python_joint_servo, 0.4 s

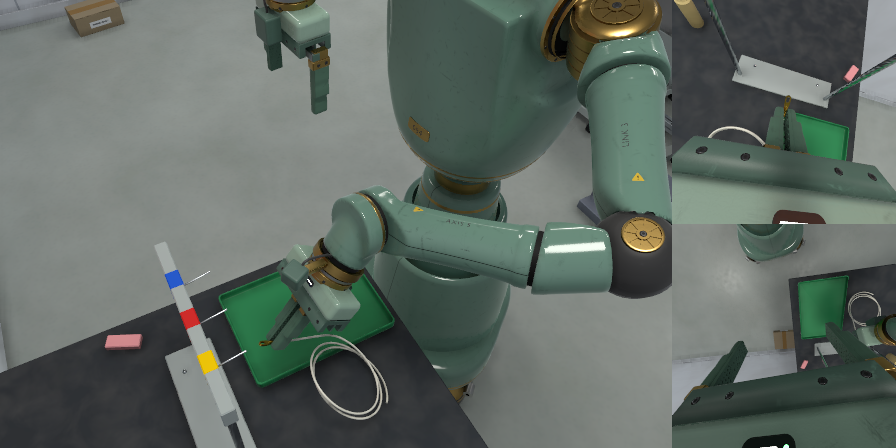R joints 127 10 -98 94 -93 103 -132, 411 14 342, 0 0 -100, 0 100 0, 110. L joints 78 52 -87 107 60 -72 -94, 584 239 134, 64 -4 -77, -4 -100 2, 4. Torso joints 330. Camera 732 603 813, -36 -55 -76, -84 55 0
right.servo_j([2.212, 0.172, -1.719, 1.638, -1.629, 1.802, -2.297])
right.gripper.move(0.110)
left.servo_j([1.369, 0.900, -1.519, 1.872, 1.042, -1.252, -1.641])
left.gripper.move(0.004)
torso.move(0.330)

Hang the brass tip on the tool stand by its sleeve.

left.servo_j([1.251, 0.892, -1.464, 2.043, 0.466, -1.260, -1.374])
left.gripper.move(0.000)
